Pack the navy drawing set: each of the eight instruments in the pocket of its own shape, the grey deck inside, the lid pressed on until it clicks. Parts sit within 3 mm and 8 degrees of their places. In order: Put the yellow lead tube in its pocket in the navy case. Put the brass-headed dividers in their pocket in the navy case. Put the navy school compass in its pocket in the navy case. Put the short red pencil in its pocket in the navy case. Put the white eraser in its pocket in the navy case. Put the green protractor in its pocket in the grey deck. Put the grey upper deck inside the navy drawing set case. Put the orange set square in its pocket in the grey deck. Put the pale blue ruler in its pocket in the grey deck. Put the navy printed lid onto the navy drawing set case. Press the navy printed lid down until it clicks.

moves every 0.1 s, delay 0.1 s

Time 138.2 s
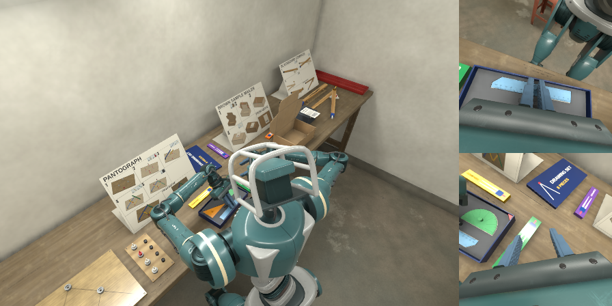C541 R517758507434573519497472596056e626717480 L506767456555575463444500417009e435727413

hold
hold
L500501500500500500505
hold
hold
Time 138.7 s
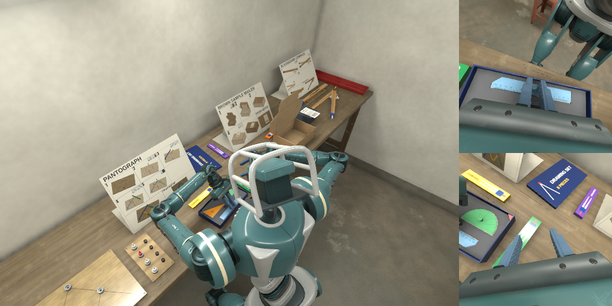C541 R517758507434573519497472596056e626717480 L506768456554575463444500417014e435727413

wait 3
R495512498 L498486501
R491524496500499500500 L496474502500499500500
R491525496499498500500 L494477505499493500500
R495519498 L494488507499486500500e488492493
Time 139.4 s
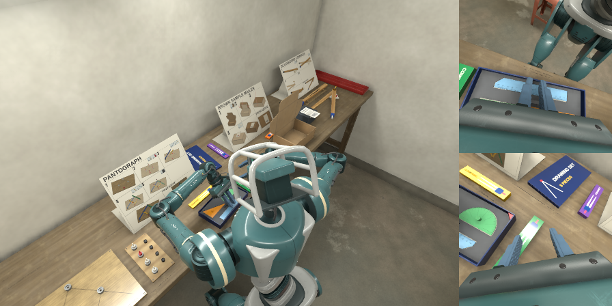C541 R515763506434573518496472596056e625719481 L505762456555575463444500417014e434725413

R497514498 L493494508498482500500
R500511499 L493495508498481501500
R505506496 L493495508498481500500
R511505491 L492497509499481500500
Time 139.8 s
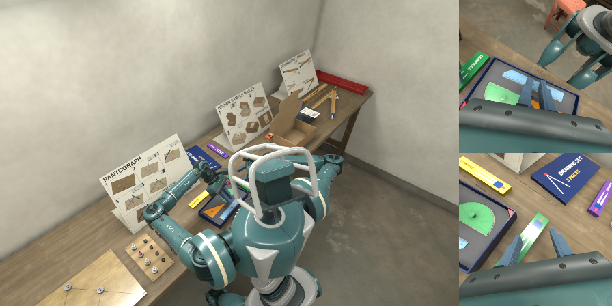C541 R514769505433572517495473596056e623722481 L502758460562575476465498406014e429722409

R515505488 L490498510499481500500
R516505487 L490498510498482500500
R514506488 L490498511498481499500
R511506491 L490498511499481499500
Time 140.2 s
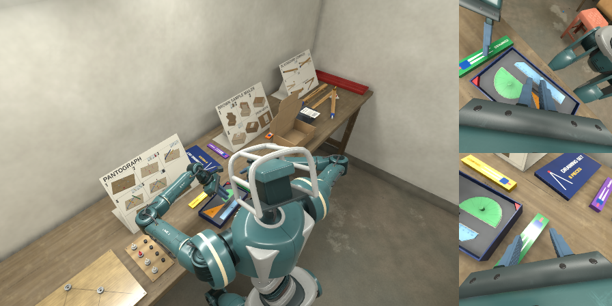C541 R519769501433572517496473596056e628720478 L498757464566575492493496400014e424722404

R507506494 L489498511499481499500
R504503497 L489498510498481500500
R501491499 L489499510498481500500
R496478503500500499500 L490499510499481499500
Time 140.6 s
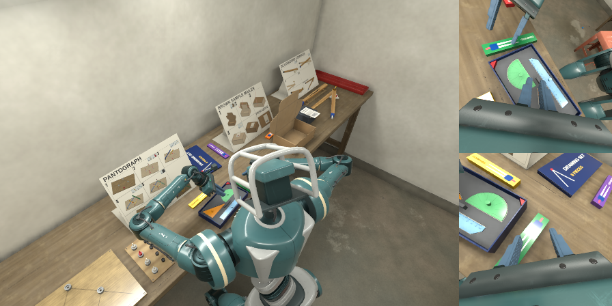C541 R521769498433572517496473596056e631718476 L494756468567574510521493403014e419721398

R479472511496503500500 L489499509499481499500
R463476518491507501500e464509526 L488499509499481499500
R454484522488509502500 L488500510499481499500
R453489524488509502500 L489500510499481499500
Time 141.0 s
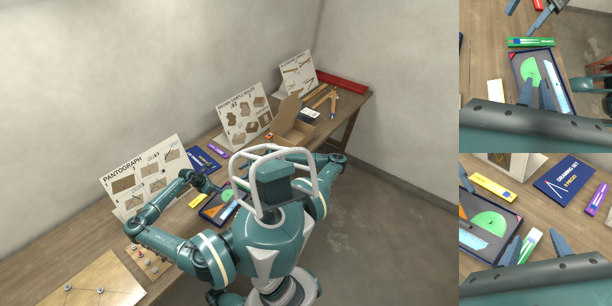C541 R515761501434573516499477597056e623720482 L490755472563573525545492411014e416720393

R452493524488510503500 L489500509499481499500
R451497525488510503500 L488500509499481499500
R450500525489510504500 L488501509499481499500e496492494
R450502525489510504500 L487501509500481498500e497492495
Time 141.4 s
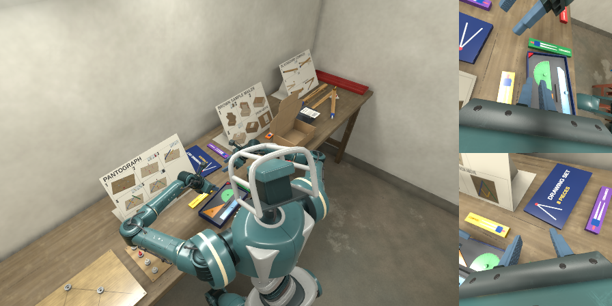C541 R492757513433573512515498599056e601725492 L484755476554573543570489430014e414717390

R452505525489510504500 L488500509500481498500
R454508524490509505500 L487500509499481499500
R463508520492507505500 L488501508499481499500
R474506515495506503500 L487501508500481498500
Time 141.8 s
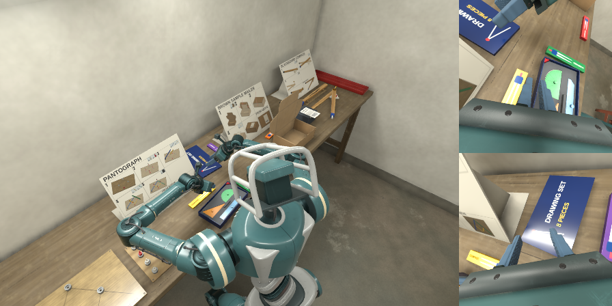C541 R471759524430571509528515595056e579728494 L479755480542572556587487452014e413714388

R487503509498504502500 L487501508500481498500
L486502509500481499500
R500501501 L486502509500481499500
L486502509500481499500
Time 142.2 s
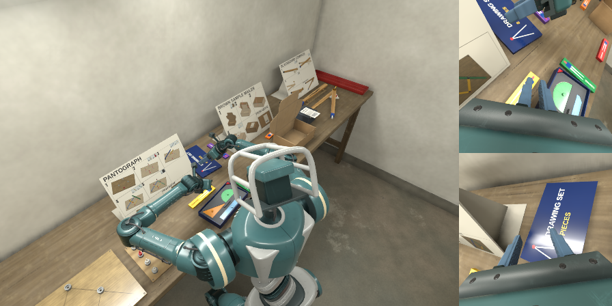C541 R464760528429569509533521592056e572729494 L473756483528571564596484475014e413715388

L486502508501481498500
L486502508501480498500
L486503507500480499500e505504509
L487502507501481499500e506504510
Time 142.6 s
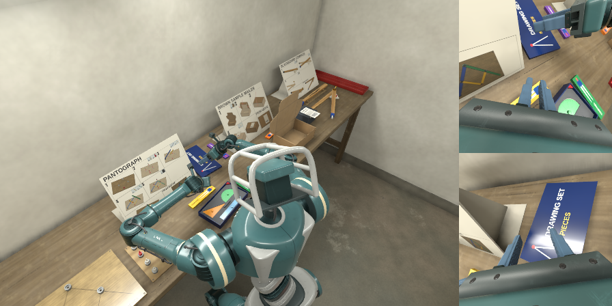C541 R464760528428569510533521592056e572729494 L467757487511570570598482503014e415718390

L487503507501481499500e506505510
L486503506501482499500
L489502505500486499500
L493501503500490500500
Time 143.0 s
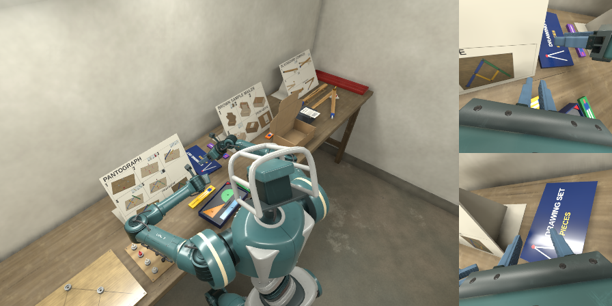C541 R464760528428569510533521592056e572729494 L461758491490569571592480533014e417720395

L497501502501494500500
hold
hold
hold
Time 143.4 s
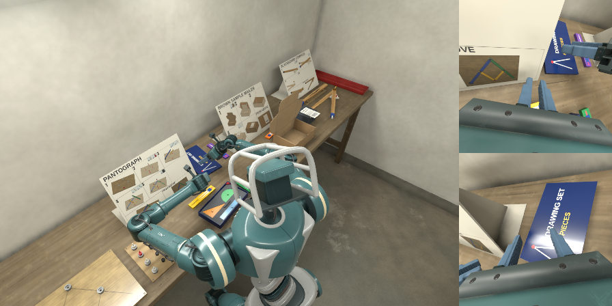C541 R464760528428569510533521592056e572729494 L459758491483569571588479542014e418721396

R496511503
R491522505
R491524504
R495518503
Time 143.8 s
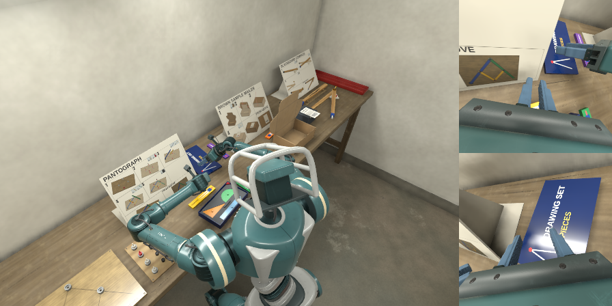C541 R462766530428569510532521592056e569731493 L459759491483569571588479542014e418721396

R498513502 L500499500
R500510500
R507506494
R516504489
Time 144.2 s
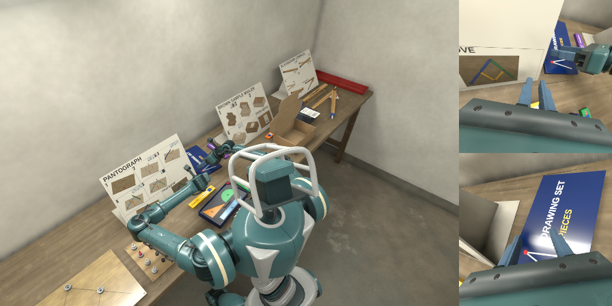C541 R461770530428569510532520592056e567733492 L459758491483569571588479542014e418721396

R523504485
R526504483
R527504481
R527504481
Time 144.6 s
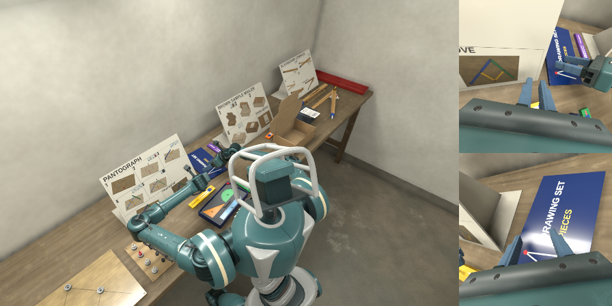C541 R470771523428568510532520592056e578735492 L459758491483569571588479542014e418721396

R527504481
R526504482
R521504486
R515504490
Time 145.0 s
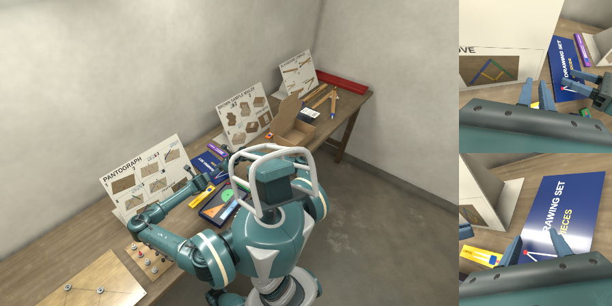C541 R481770516428568510532520592056e591735491 L459758491483569571588479542014e418721396

R508504494
R504503497
R502498498
R502490498
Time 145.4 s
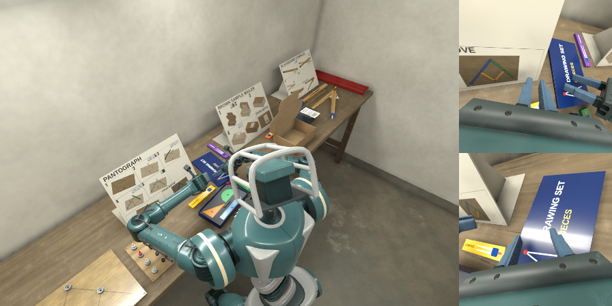C541 R484770514428569510532520592056e595734490 L459758491483569571588479542014e418721396

R505482498 L500500500
R508479498
R509481497
R507484497e507488502
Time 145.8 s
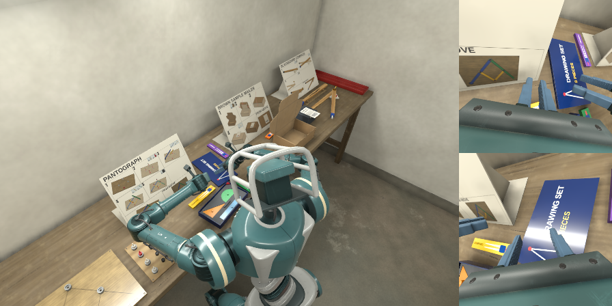C541 R486764513428569510533521592056e597732491 L459758491483569571588479542014e418721396

R504491499e504493501
Re501498500
R500501499
hold
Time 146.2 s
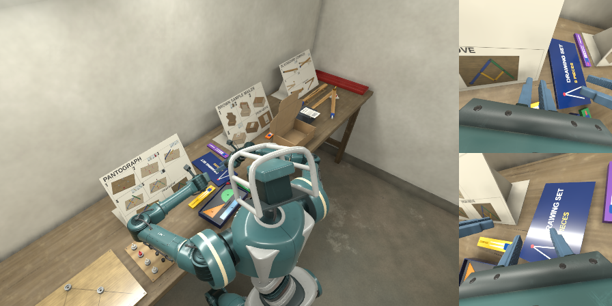C541 R487760512428569510533521592056e599729491 L459758491483569571588479542014e418721396

hold
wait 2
R502500511497503498478 L502491506500500499520
R504499524493507496500 L504481514501499498500
R505498535490509495500 L506473525502498497500
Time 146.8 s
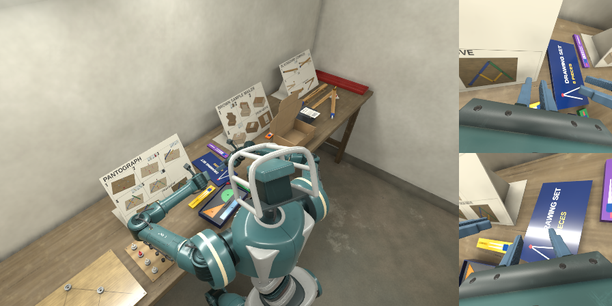C541 R488760515430571510536523590048e599729491 L459756493484569571588478542021e419721397

R506498540488511494500 L507473532502498495500
R506499540487512495500 L509485538502498495500
R505500536488511496500 L510501542503498495500
R504506526492508497500 L510518538503498495500e523509523
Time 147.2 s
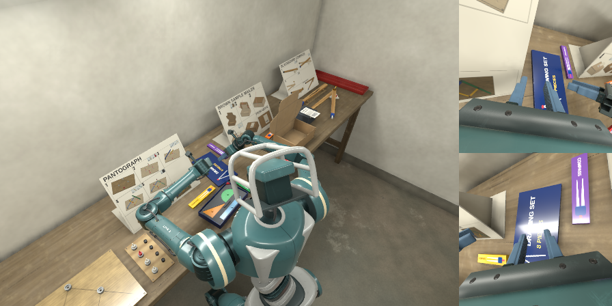C541 R491760532437577507552535578034e592726494 L463748508486568572585471544034e425717406

R502510516 L508528530503498495500
R501508507499501499500 L505528518
L502522509501499499500
L501512503
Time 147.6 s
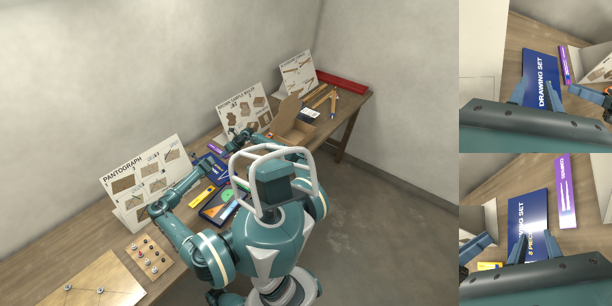C541 R492763538439579506557538573034e587726494 L466758519488567574582465545034e433722414

hold
hold
hold
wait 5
R500508501501501500500 L500509500
